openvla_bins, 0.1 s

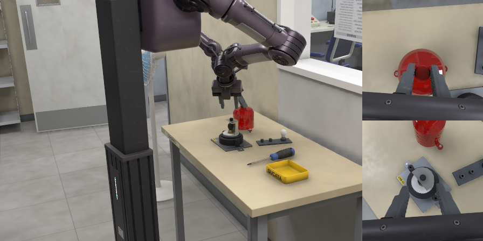R 193 -61 1844, 18 66 73, 97 2 -25, 44. L 274 -73 2037, 51 79 34, 17 30 -94, 25. Base. Camera 1476, -5 -95 -31

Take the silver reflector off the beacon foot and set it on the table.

129 131 131 129 128 128 103 128 128 128 128 128 128 1 128 128 128
